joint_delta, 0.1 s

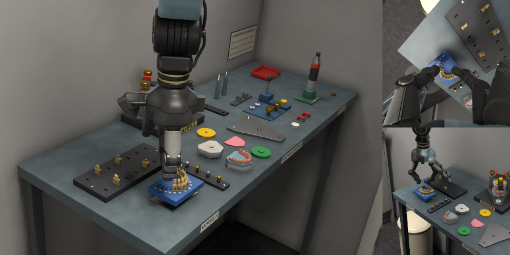R joints -57 74 -20 105 85 20 -7, 495 349 89, 0 0 -100, 89 -45 0, 27, tips 0 -27 175, 30 121 160, 0 23 178, -30 123 158. Torso joints 860. Camera -159 841 589, 68 -57 -45, -60 -79 9

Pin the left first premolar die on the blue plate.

R483523455422386556485499t500501500i500503497m500500500r500502499
